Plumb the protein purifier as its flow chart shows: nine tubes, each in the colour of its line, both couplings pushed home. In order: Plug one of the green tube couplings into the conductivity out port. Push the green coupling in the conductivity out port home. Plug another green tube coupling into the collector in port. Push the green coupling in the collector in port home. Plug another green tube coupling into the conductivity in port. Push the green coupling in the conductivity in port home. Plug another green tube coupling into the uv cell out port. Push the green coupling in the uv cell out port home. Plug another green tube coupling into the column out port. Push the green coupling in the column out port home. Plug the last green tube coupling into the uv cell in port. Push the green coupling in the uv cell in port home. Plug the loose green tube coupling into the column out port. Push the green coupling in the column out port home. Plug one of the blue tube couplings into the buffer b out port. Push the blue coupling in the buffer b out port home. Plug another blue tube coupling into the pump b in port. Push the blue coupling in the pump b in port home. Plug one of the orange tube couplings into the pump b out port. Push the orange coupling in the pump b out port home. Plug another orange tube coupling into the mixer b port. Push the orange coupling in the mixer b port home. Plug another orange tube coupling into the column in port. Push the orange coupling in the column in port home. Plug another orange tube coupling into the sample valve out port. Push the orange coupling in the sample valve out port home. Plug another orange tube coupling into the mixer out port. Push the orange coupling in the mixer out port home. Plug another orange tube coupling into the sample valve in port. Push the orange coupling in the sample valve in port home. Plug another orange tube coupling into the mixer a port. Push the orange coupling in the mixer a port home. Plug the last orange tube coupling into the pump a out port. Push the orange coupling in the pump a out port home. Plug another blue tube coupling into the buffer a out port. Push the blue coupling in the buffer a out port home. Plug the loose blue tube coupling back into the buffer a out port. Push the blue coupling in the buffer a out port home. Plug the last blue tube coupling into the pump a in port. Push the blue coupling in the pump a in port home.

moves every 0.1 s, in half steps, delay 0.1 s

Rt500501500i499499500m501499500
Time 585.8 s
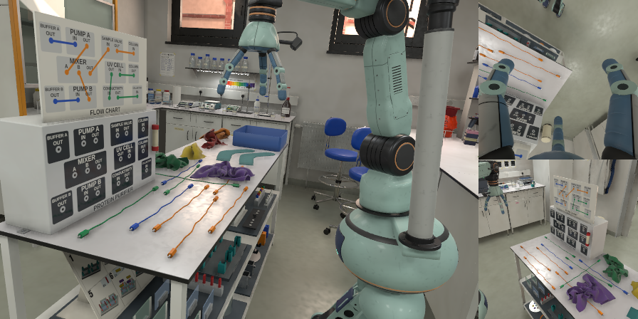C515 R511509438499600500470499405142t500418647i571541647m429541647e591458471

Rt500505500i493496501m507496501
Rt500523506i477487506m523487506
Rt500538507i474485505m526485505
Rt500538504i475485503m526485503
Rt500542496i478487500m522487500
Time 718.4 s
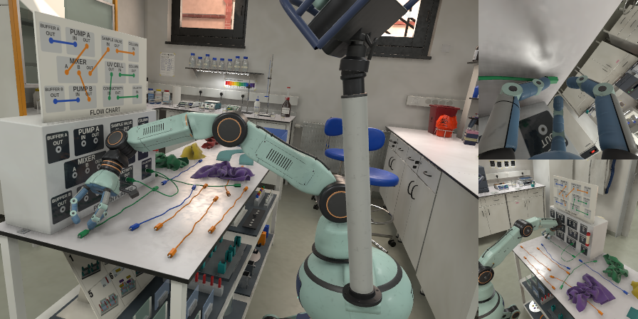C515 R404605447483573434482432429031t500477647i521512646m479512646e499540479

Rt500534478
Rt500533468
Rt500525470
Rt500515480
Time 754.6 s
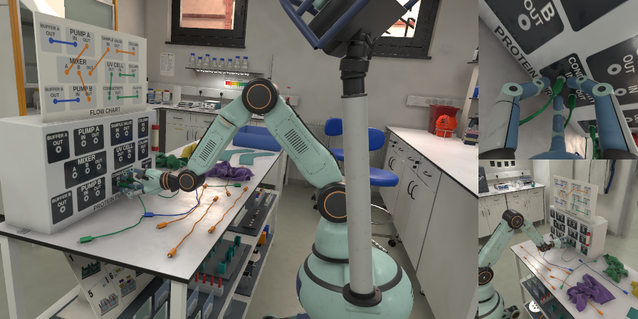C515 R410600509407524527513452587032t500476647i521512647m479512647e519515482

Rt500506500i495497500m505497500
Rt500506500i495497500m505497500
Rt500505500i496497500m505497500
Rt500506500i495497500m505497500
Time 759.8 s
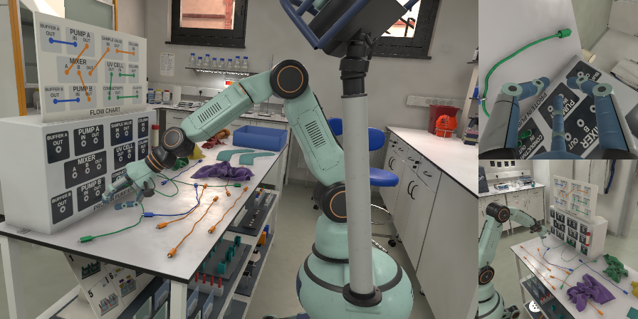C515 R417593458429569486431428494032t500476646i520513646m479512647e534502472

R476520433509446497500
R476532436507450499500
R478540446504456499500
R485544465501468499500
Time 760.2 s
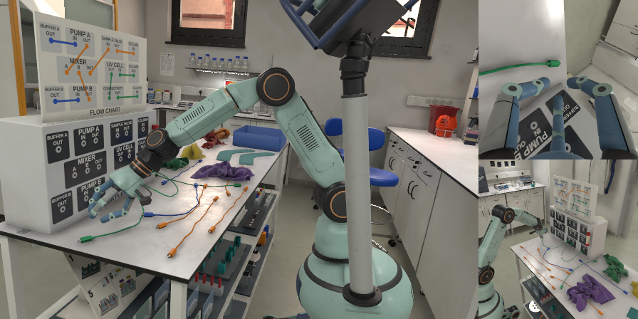C515 R412598443440572466437431464032t500476646i520513646m479512647e526508470

R492540483500480497500
R499524493
hold
R500500500
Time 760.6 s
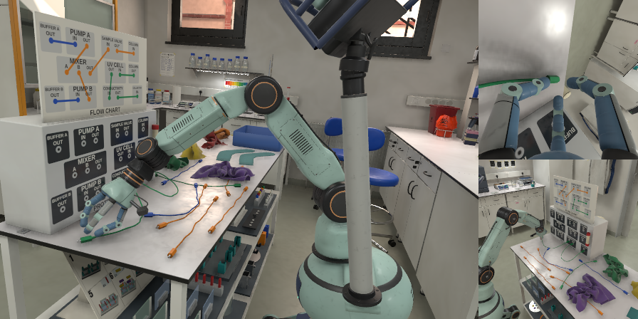C515 R411605439446573459441432456032t500476646i520513646m479512647e518514470

hold
Rt500511500i502501500m498501500
Rt500526492
Rt500533481m498501500
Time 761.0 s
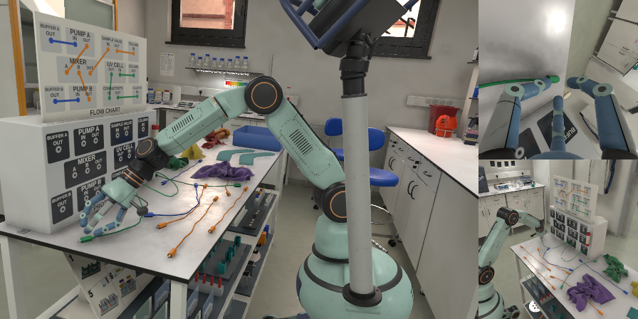C515 R411605439446573459441432456025t500488645i522513646m478513647e518514470

Rt500533470i501500500
Rt500527471i501500500
Rt500517478
Rt500509487
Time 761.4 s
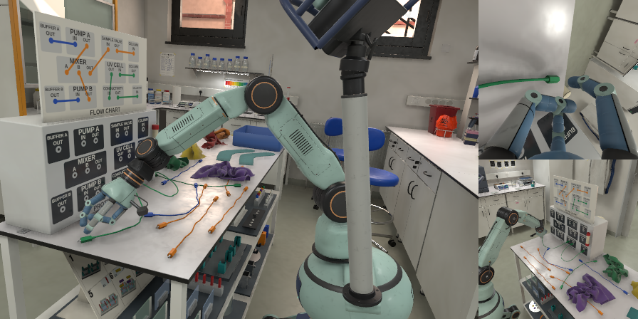C515 R411605439446573459441432456035t500524614i523513646m477513647e518514470

Rt500502491
hold
Rt500499496
Rt500499497
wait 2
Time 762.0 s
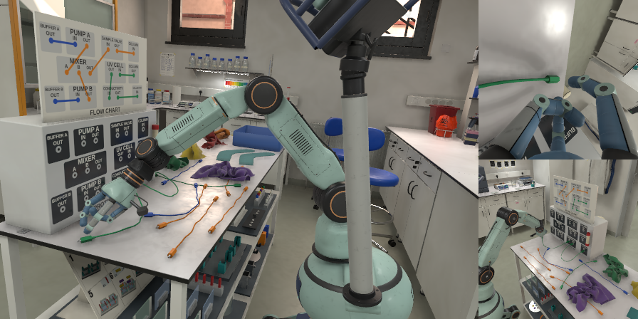C515 R411605439446573459441432456038t500528600i523513647m477513647e518514470

R501510501500498500500
R501520504500496500500t500500501
R501530504500496500500
R500532503
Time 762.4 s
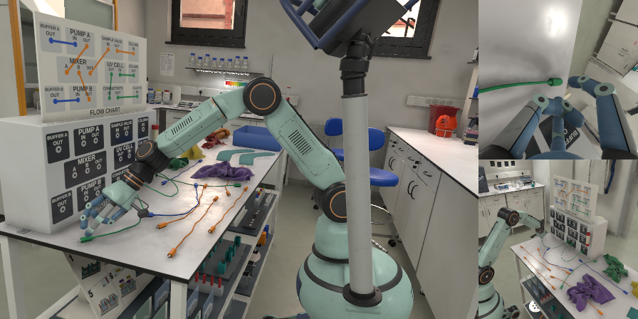C515 R411608440446573458442432455037t500528600i523513647m477513647e517515470

R500528503500498500500t500501501
R501520501t500501502
hold
R500504500
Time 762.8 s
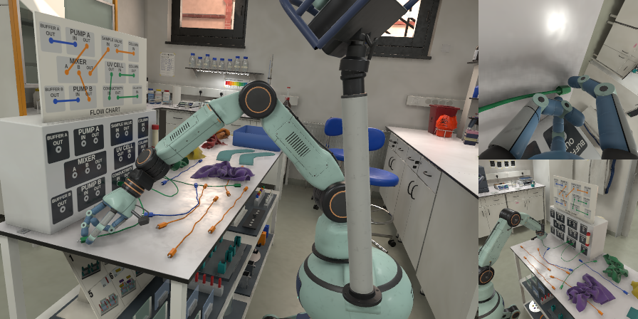C515 R411613440447573458443432455038t500529602i523513647m477513647e515517471

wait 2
Ri491495500m509495500
Ri482489494m519489493
Ri482489493m519489492
Ri482489491m520487487
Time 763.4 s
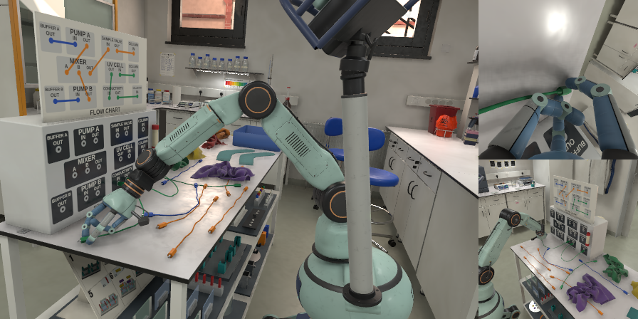C515 R411613440447573458443432455027t500529603i515509646m485510646e515517471

Ri480490488m520488486
Ri480491487
Rm520492487
Ri481494488
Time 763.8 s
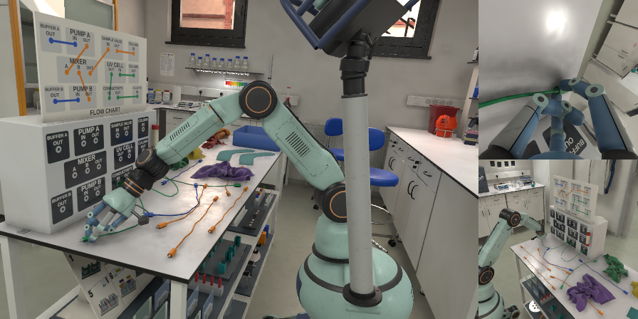C515 R411612440446573457443432455020t500529603i512503643m488503644e515517471

Ri481495489
Rt500500499
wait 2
R501480501500502500500
R503450506500504500500
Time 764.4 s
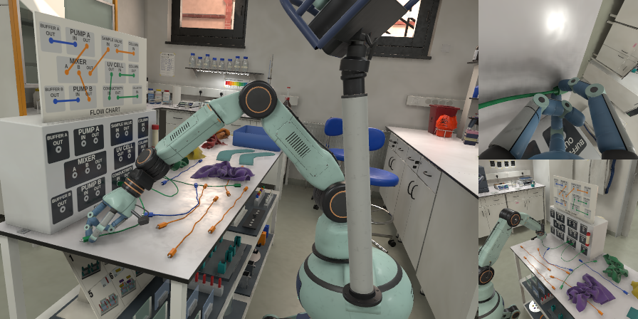C515 R411612440446573458443432455019t500529602i511502643m488502643e515517471

R506418520500514500500
R510404538501524499500
R517412562501532499500
R522430582501538499500
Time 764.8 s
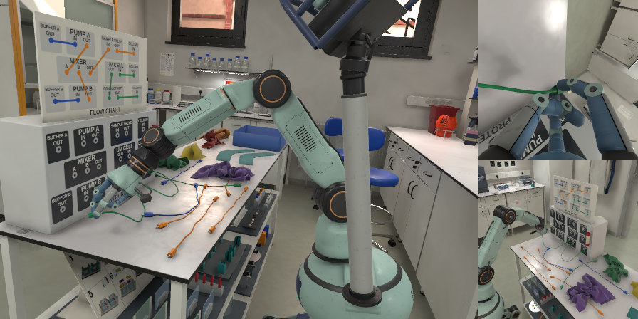C515 R412595446441573465437432462019t500529602i511500642m487499643e524510471

R524446595501542499500
R525454602501546499500
R526464603501546499500
R525470602500546500500
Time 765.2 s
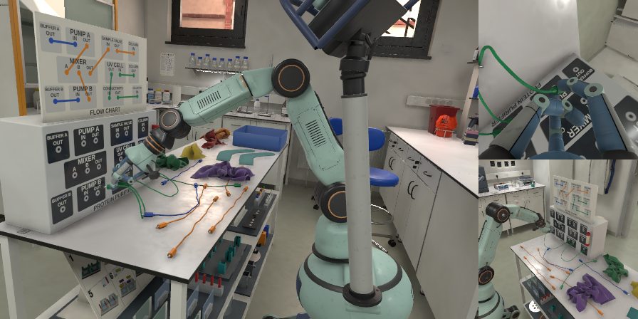C515 R418582470434574488427432487019t500529602i511500642m487499643e539500474

R522474605501544499500
R519476608501542499500
R515480612501540499500
R508486610501536499500
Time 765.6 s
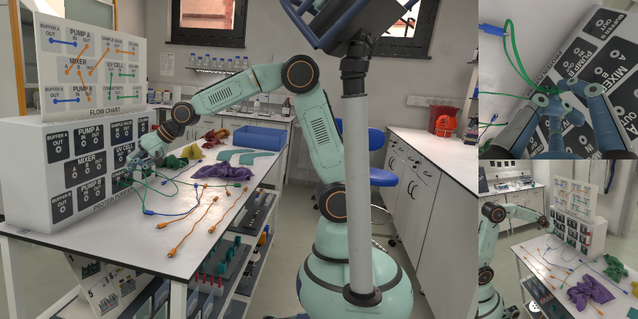C515 R422577491433574506427433508019t500529602i511500642m487499643e543498476

R485498599501528499500
R463508579501520499500
R453510552
R459506527
